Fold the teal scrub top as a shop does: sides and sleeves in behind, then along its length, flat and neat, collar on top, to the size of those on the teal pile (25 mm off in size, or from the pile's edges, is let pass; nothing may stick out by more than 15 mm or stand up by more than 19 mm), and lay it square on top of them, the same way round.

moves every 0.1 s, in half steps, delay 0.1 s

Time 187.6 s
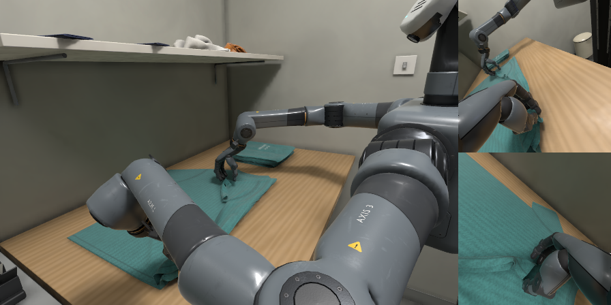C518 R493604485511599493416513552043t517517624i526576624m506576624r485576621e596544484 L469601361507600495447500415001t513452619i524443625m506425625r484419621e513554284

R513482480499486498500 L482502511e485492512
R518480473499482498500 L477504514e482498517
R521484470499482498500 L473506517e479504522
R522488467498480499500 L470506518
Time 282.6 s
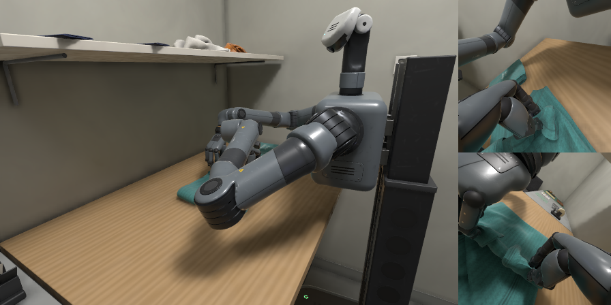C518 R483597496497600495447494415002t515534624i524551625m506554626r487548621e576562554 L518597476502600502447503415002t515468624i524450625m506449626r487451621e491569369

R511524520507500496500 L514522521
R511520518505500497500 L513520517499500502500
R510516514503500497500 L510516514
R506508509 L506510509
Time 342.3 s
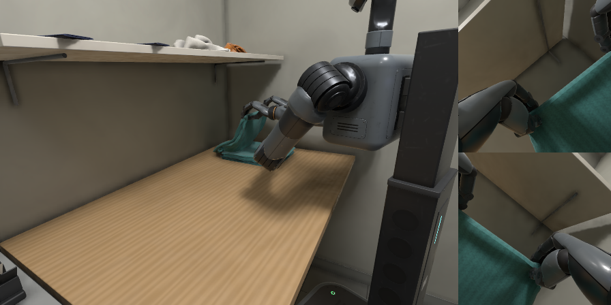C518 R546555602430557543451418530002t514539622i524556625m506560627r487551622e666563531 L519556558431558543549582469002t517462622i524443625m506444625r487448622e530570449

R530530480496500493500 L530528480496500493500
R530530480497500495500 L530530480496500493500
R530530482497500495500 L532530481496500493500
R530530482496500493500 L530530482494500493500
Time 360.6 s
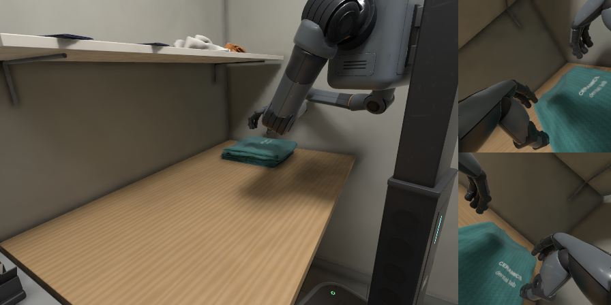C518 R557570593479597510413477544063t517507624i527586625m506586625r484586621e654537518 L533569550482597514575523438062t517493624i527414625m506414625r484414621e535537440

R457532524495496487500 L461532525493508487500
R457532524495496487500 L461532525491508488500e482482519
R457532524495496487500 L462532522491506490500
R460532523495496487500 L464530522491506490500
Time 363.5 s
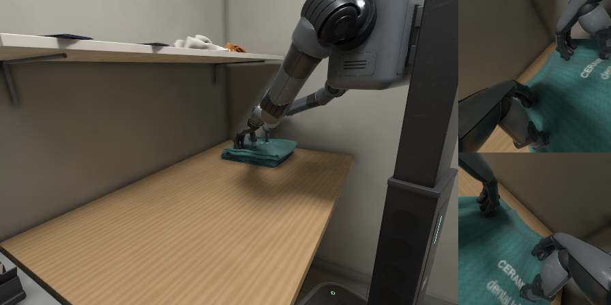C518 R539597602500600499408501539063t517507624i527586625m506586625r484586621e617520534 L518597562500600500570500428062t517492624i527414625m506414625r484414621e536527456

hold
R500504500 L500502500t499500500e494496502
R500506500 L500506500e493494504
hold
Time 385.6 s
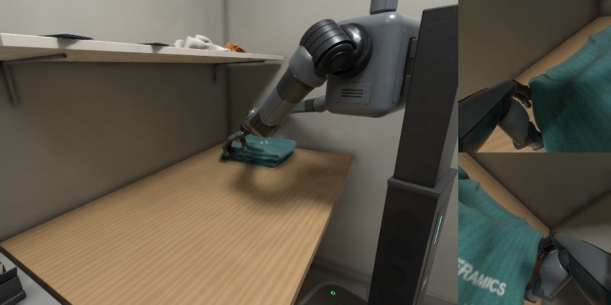C518 R543601618508599509421500562063t517507623i527586625m506586625r484586621e619534538 L504601554500600500591500458063t517493623i527414625m506414624r484414621e526542453

R511498510 L494500485
R510498508i500500499 L496498485
R512500505 L500500485
R513500503 L505500486e491504488
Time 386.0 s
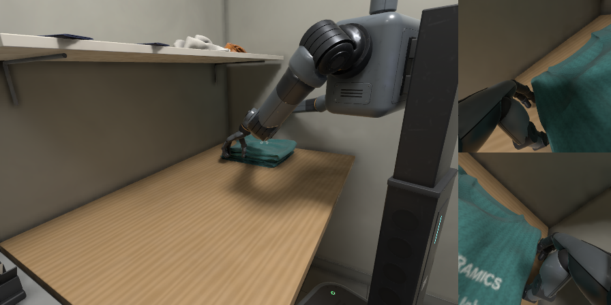C518 R545601620508599509421501562063t517507623i527586625m506586625r484586621e620533539 L503601551500600500591500458063t517493623i527414625m506414624r484414621e525544450

R518498497 L511500485
R523498492 L516500483
R526500487 L520500482
R525500485 L523498484
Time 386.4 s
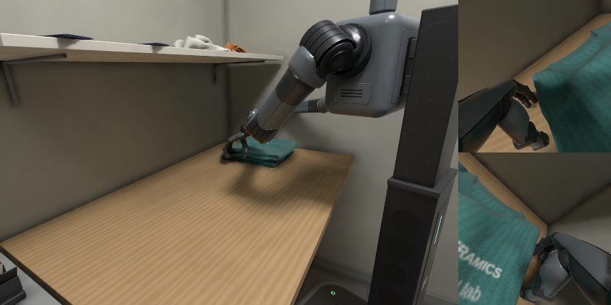C518 R549601619508599510421500562063t517507623i527586624m506586625r484586621e624536538 L505601548500600500591500458063t517493623i527414625m506414624r484414621e523546446

R522500488 L521500484
R518500489500500500500 L517502487
L509500494
R503500497
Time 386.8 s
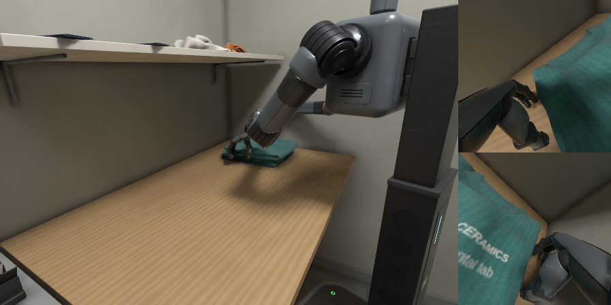C518 R553601617508599510421500562063t517507623i527586624m506586625r484586621e631540536 L509601545500600500591500458063t517493623i527414625m506414624r484414621e524548443

L500500500
R500500500
hold
hold
R500490500t500495500i500505500m500505500r500505500 L500490500t500505500i500495500m500495500r500495500
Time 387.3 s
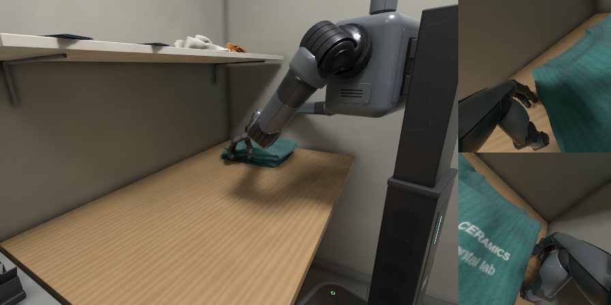C518 R554601616508599510421500562063t517507623i527586624m506586625r484586621e631540536 L509601545500600500591500458063t517493623i527414625m506414624r484414621e524548443

R500482500t500490500i501510500m500511500r499511500 L500482500t500510500i501489500m500489500r499489500
R500478500t500485500i501515500m500516500r499513500 L500476500t500515499i501485500m500485500r499485500
R499476498500498500500t500487499i501510501m500513500r499511500 L502474499500502500500t500513499i501491500m500487500r499490500
R499472498499498502500r499508500 L501474502i500496500r499493500
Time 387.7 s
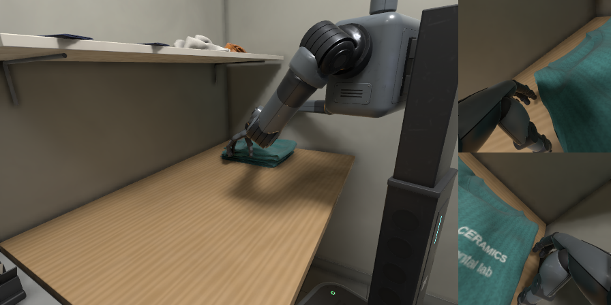C518 R554597616508599510421500562089t516494624i528599625m506599625r483598621e632540536 L509597545500600500591500458087t517505623i528401625m506401624r483401621e524548443

R499474498499498502500i500502500 L501476502500502500500i500497500
R497478497498498501500 L501476502500504500500
R497482497498496501500 L501480502
R497486495497494503500 L503486505500504500500
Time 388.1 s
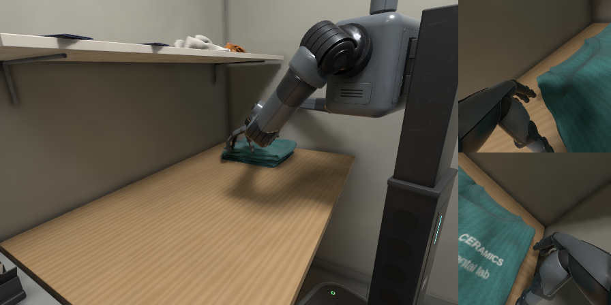C518 R553592616507599509420500560096t516490623i529603625m506604625r482604621e633540537 L510592545500600500590500456096t517510622i529397624m506396624r482397621e523547443

R494492491497494503500 L506490509500508500500
R488498485497492503500 L511492520500512500500
R481498476495488503500 L518494528500514500500e497486519
R476498471493486506500 L522498536500518500500
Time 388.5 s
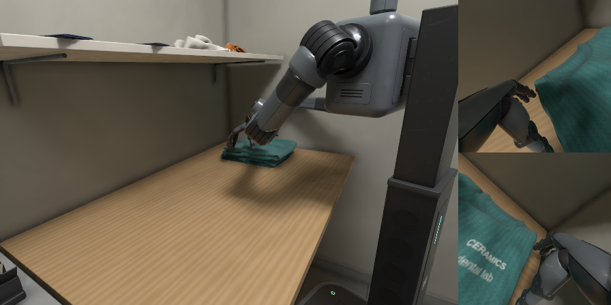C518 R551591613504600507417500555096t516490623i529603624m506604625r482604621e633540537 L511590548500600500587500450096t517510623i529397624m506396624r482397621e522546444

R471498468493484506500 L525498541501520502500
R472500466493484506500 L525498541502520501500
R475498469493486506500 L522496538502518499500
R484500477495488503500 L517498527502516499500
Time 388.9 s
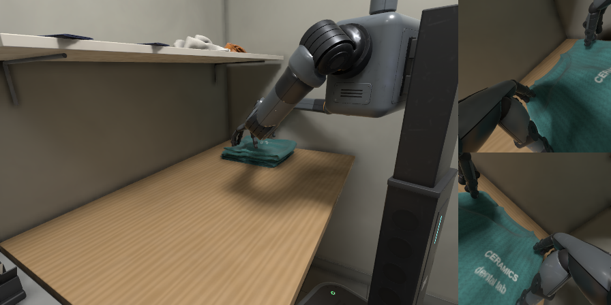C518 R545590606499600502411499545096t516490623i529603625m506604625r482604621e632541536 L517590557499600500579501438096t517510623i529397624m506396624r482397621e523543450

R488502485498490501500 L513500517502512499500
R493510489500494500500 L504510507500508500500
R494516493500494500500 L503518503
R497522495 L502524501500504500500
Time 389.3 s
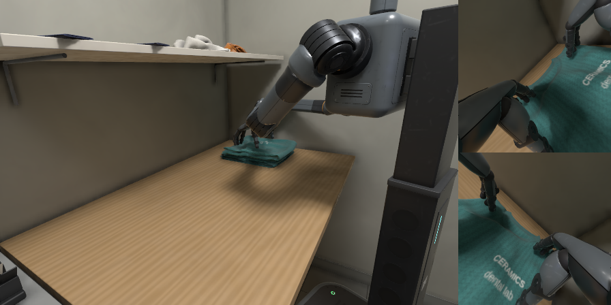C518 R543592603499600501408498540096t516490623i529603625m506604625r482604621e630541535 L519591560499600500573501432096t517510623i529397624m506396624r482397621e524542452

R499524496500498500500 L502524501
R501522498 L501520502
R499516498 L501516502
R498512499 L502514499
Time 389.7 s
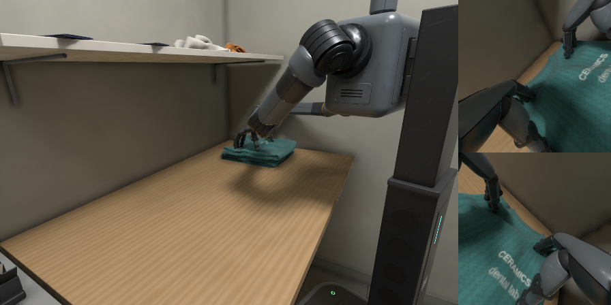C518 R543596602499600500408499538096t516490623i529603625m506604625r482604621e629541535 L519596561499600500572501431096t517510623i529397624m506396624r482397621e525542453

R499510498 L500512500
R500510500 L500510500
R500510500 L500506500
R500508500 L500506500
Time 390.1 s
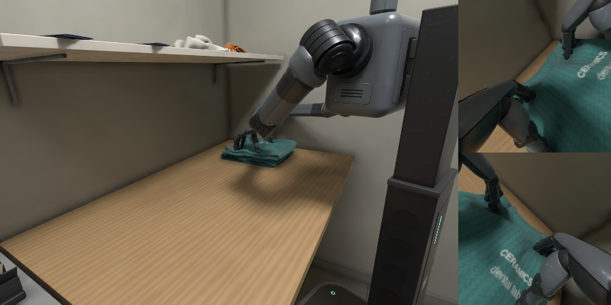C518 R542599602499600500408498538096t516490622i529603624m506604625r482604621e628542534 L519598561499600500572501431096t517510622i529397624m506396624r482397621e526542453

R499508498 L500508500
L501506502
R499506496i500501500 L503504503m500500501
R498506494t501501501 L503504505
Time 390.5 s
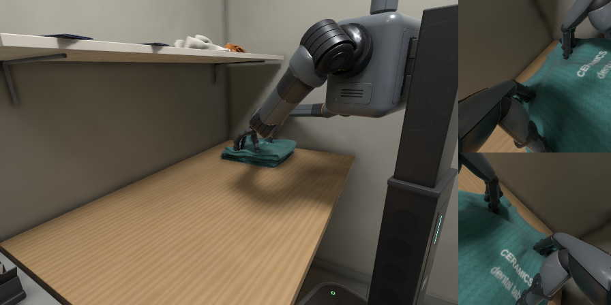C518 R542599602498600501408498538096t516489622i529603624m506604625r482604621e628542534 L519598561499600501572501431096t516510622i529397624m506396624r482396621e527542453

R496506493 L504504507t501499500
R496506493 L506504509r500499500
R496506493t502502501 L506504509
R496506493 L505502511t502499500m500501500
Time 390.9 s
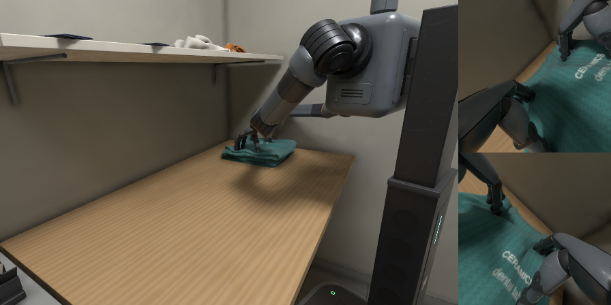C518 R541599601498600501408498538096t516489622i529603625m506604625r482604621e628542534 L520598562499600501572501431096t516510622i529397624m506396625r482396621e528542454

R496506493m500501500e496506491 L505502511
R496506491 L507504511t502498500
R496506491 L506502509
R496506491t502501500 L506502509t502496501r500501500
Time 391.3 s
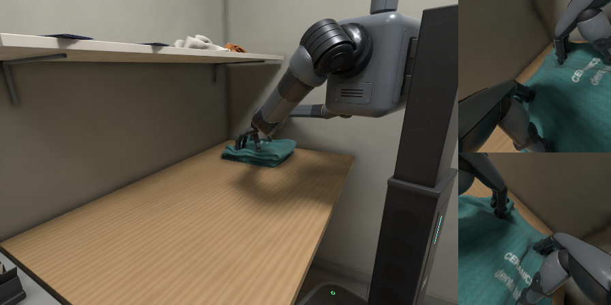C518 R541599600498600501408498538096t516490623i529603625m506604625r482604621e628543533 L521599564499600500572501431096t517509622i529397624m506396625r482396621e529541456

R496506491i500502499 L504502509
R496506493 L504502509
R497506495t502501500m500499500 L504502509
R497506495 L504502507
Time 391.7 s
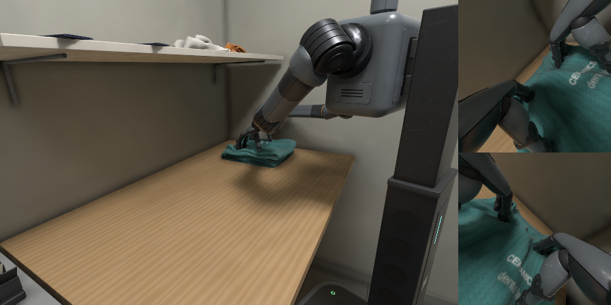C518 R540599599498600501408498538096t517490622i529601625m506605625r482604621e628544532 L522599565499600500572501431095t518507623i529397624m506396625r482396621e530540458

R497506495i500504499 L504502507t501498500
Rt502502500 Lt500498500
Ri500505498
R499504498t502503500
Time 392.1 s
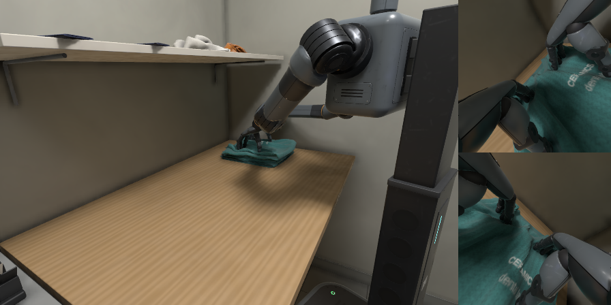C518 R540599598498600501408498538096t518490622i529603624m506604624r482604621e628544532 L523599566499600500572501431094t518506622i529397624m506396625r482396621e531540459

Rt501504501
hold
Rt500504501
hold
Li500501500m500499500
Rt500502500
Li500501500
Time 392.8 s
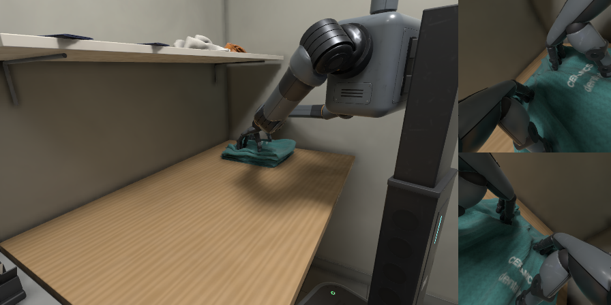C518 R540599598498600501408498538094t518493622i529602625m506604624r482604621e628544532 L523598566499600501572501431094t517506622i529397624m506396625r482396621e531540459

Ri501505498 Li500502500m500500499
Rt500503501 Li500503500
Li500503501
Rm500499501 Li500504501
Rt499503501 Li499505501
Ri501505498 Li499506502
Rt499502500i501505497 Li499505502m500499501
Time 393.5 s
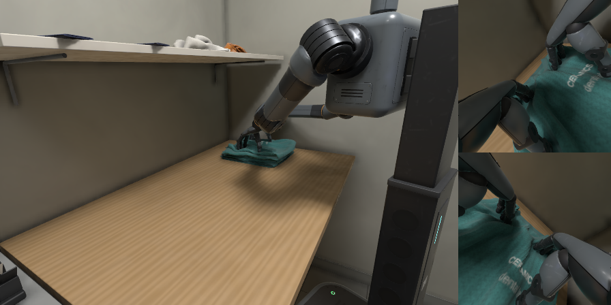C518 R540599598498600501408498538095t518493623i529603624m506604625r482604621e628544532 L523598566499600501572501431091t517507622i528401625m506396624r482396621e531540459

Li499505502
Ri501505497
Li500503500
Li500501500
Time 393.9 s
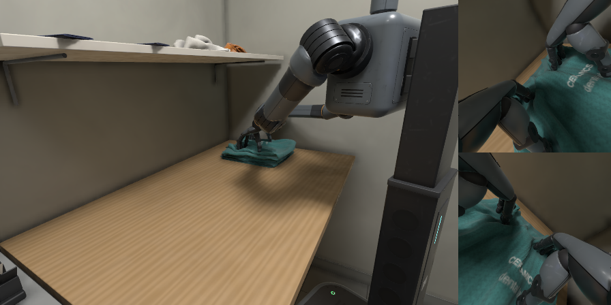C518 R540599598498600501408498538095t517493622i529604624m506604625r482604621e628544532 L523598566499600501572501431090t517506622i528404627m506396625r482396621e531540459

Ri501505497 L498504501500500500500i500499499
Rm500499499 Li501495498
Rt500502501 Li501493498m500501500
Li501491497
Li501490497
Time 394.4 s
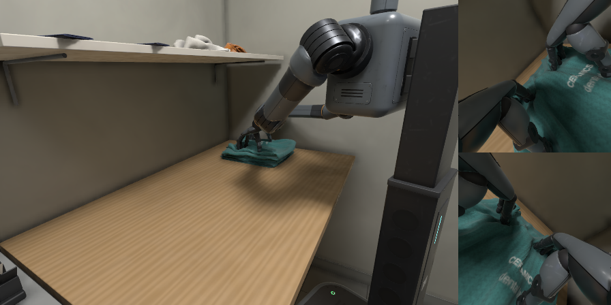C518 R540599598498600501408498538095t517493622i529605624m506604624r482604621e628544532 L523598566499600501572502431089t517506623i528406627m506396625r482396621e531540459

Ri501505497 Li501490497
Rm500500501 Li501490497
Li501491497
hold
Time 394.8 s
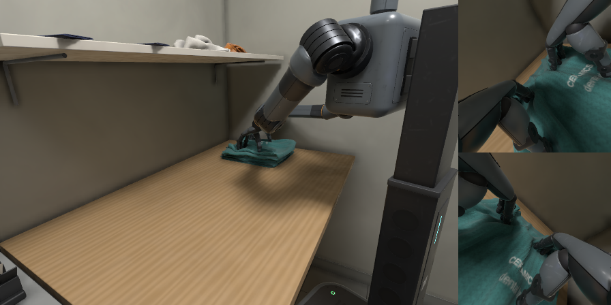C518 R539599598498600501408498538095t517493623i529606624m506604624r482604621e628544532 L523599566499600501572502431093t518506623i529398625m506396625r482396621e531540459

Rt501502500 Li500499500
Li500503501
Li500504502
hold
Rt500501500i500504498m500499500
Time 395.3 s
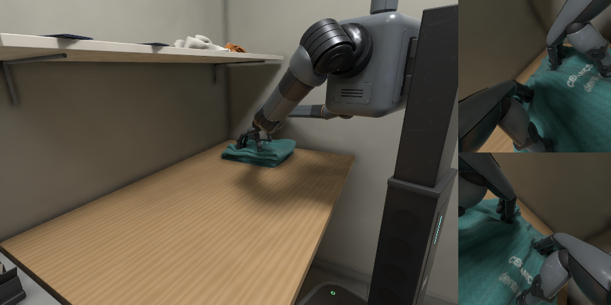C518 R540599598498600501408498538095t518494623i529606623m506604625r482604621e628544532 L523599566499600501572501431095t517506622i529395624m506396625r482396621e531540459

Lt500498501
hold
hold
Ri500504498 Lt500499500i500498499
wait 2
Li500496499
Rt500503501
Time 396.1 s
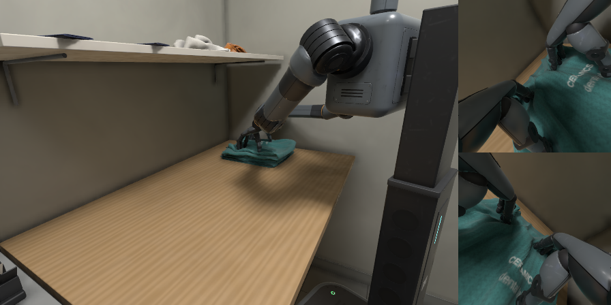C518 R540599598498600501408498538096t517493622i529606624m506604624r482604621e628544532 L523599566499600501572501431092t517506623i529399625m506396625r482397621e531540459

Li500495498
hold
Li500499499m500500499
Rt500502501i500504498 Li500499499
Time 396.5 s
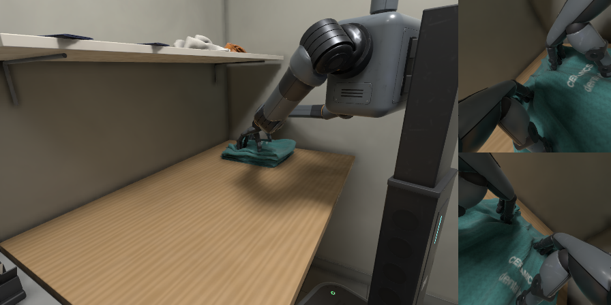C518 R540599598498600501408498538095t517493623i529606624m506604624r482604621e628544532 L523599566499600501572502431093t517506623i529397625m506396625r482397621e531540459

hold
Rt500502500
Lm500500501
Li500496499
Li501495498
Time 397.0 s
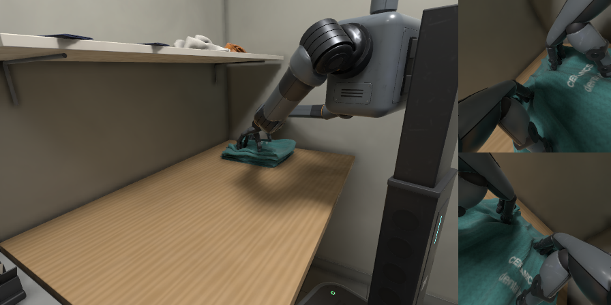C518 R540599598498600501408498538095t517493622i529605624m506604624r482604621e628544532 L523599566499600501572501431093t517506623i529399625m506396624r482397621e531540459

hold
Rm500500501
Li500496498m500501500
hold
Li501495498
hold
Ri500501500
Ri500499501m500500499 Li501495498
Ri500498501
hold
Li501495497
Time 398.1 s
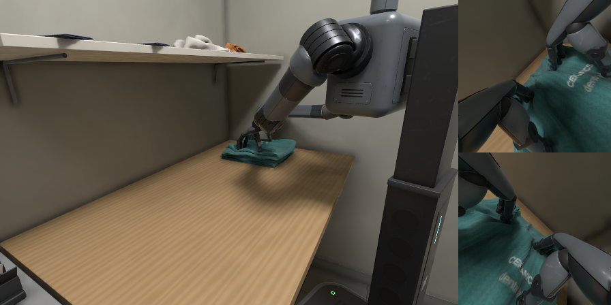C518 R540599598498600501408498538095t517493622i529604624m506604624r482604621e628544532 L523599566499600501572501431093t517506623i529397624m506396624r482397621e531540459

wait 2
Li500496498
Li500499500
Ri500498501m500500501
Li500499500
Li500501500
hold
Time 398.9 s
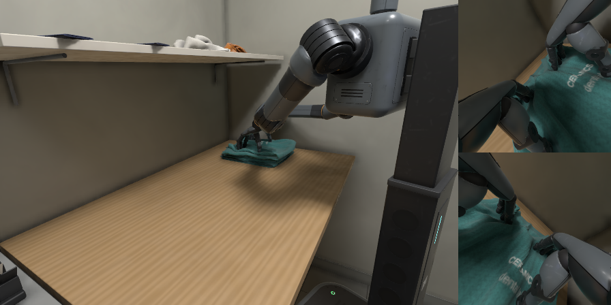C518 R539599598498600501408498538094t517493622i529602625m506604625r482604621e628544532 L523599566499600501572501431094t517506623i529396624m506396624r482397621e531540459

Ri500501500
Li500497499
Lm500500501
Ri500501500 Li500495499
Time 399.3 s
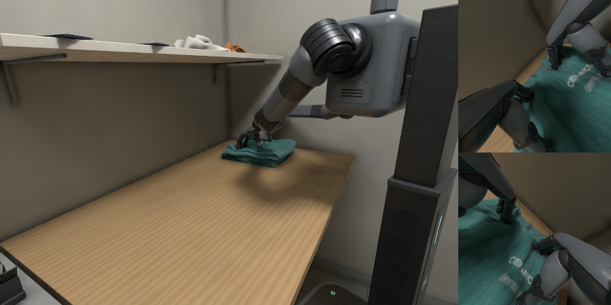C518 R540599598498600501408498538094t517493622i529603625m506604625r482604621e628544532 L523599566499600501572502431092t517506623i528399625m506396624r482397621e531540459

hold
Li500496499
R500502500m500500499 L498500501i500499500m500501500
R500498500 L498494501i500501500
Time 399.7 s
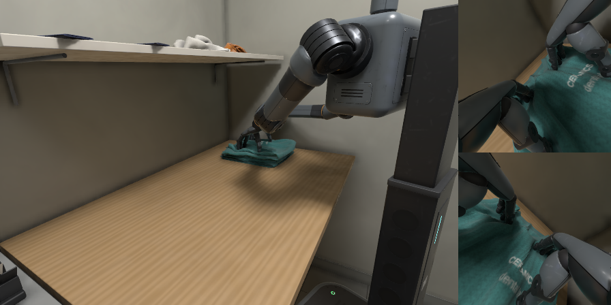C518 R540599598498600501408498538094t517493622i529603625m506604625r482604621e628544532 L523598566499600501572502431095t517506623i529394624m506396625r482397621e531540459

R500492500 L500490500
R500484500 L500484500i500501500
R499478498 L500478500t500503500m500500499
R499474498t500497501 L500474500t499504500e487494499
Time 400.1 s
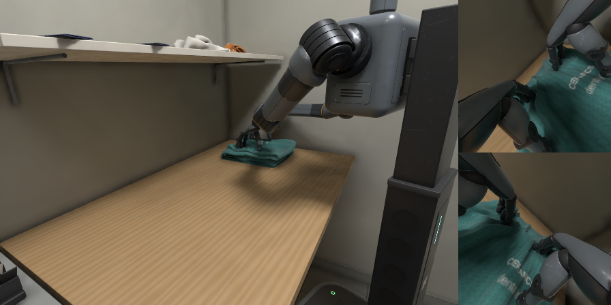C518 R540597598499600500408499538092t517494623i529602625m506604624r482604621e628544532 L523596566499600501572501431093t518505623i529396624m506397625r482397621e530540459

R500470500t500496500 L502472499e485494500
R502468499 L502470499t500502500
R508464498501500502500t500498500 L503466495502500501500
R517462495501502504500 L509462487503498503500
